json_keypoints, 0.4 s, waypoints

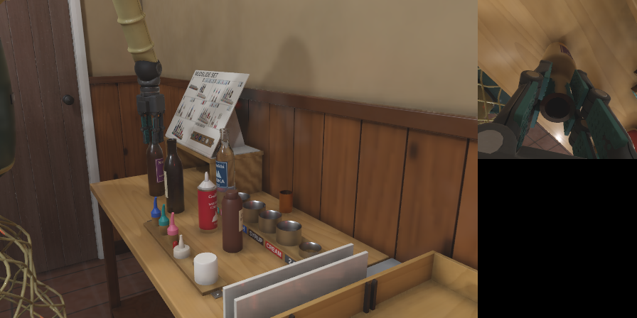R 594 51 205, 0 0 -100, 68 -73 0, 24. Camera 364 -1266 481, 37 89 -26, 92 -39 -1
{"arm": {"points": [593.6, 50.6, 325.4, 579.0, 67.2, 205.4, 609.2, 34.7, 205.4]}}

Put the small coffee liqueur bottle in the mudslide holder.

{"arm": {"points": [575.1, 8.9, 423.7, 570.8, 18.4, 303.7, 580.5, 0.4, 303.7]}}
